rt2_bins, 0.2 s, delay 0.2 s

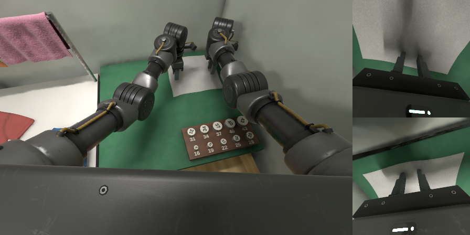R 705 -157 813, 0 0 -100, -97 -24 0, 31. L 660 24 813, 0 0 -100, -97 -24 0, 30. Base. Camera 113 2 1373, 48 2 -88, 4 -100 0

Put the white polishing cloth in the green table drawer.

0 128 128 128 128 128 128 200 128 128 128 128 129 128 204 128 128 128
